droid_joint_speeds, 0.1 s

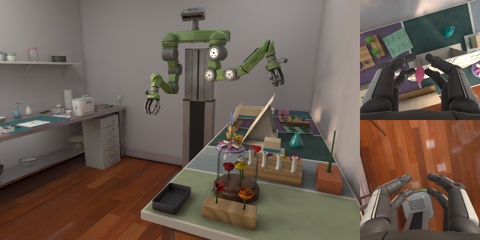R joints 0 -42 52 104 143 113 -115, 420 -197 115, 37 0 -93, -20 -98 -8, 31, tips 18 -24 146, 18 23 147, -18 23 147, -18 -23 147. L joints 70 -13 94 53 60 -148 151, 238 641 335, 12 34 -93, 95 -32 0, 19, tips 18 18 146, 18 -17 146, -18 -17 147, -18 18 146. Torso joints 802. Base. Camera 1917 610 437, -91 -35 -22, -36 93 1

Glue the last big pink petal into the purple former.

[-0.01, 0.01, 0.00, -0.01, -0.01, 0.00, 0.01, 0.75, 0.000, 0.000, 0.000, 0.000, 0.000, 0.000, 0.000, 0.000, 0.000, 0.000, 0.000, 0.000, -0.01, 0.02, -0.02, -0.01, -0.01, 0.01, 0.00, 0.85, 0.000, 0.000, 0.000, 0.000, 0.000, 0.000, 0.000, 0.000, 0.000, 0.000, 0.000, 0.000, 0.000, 0.038, -0.023, 0.02]
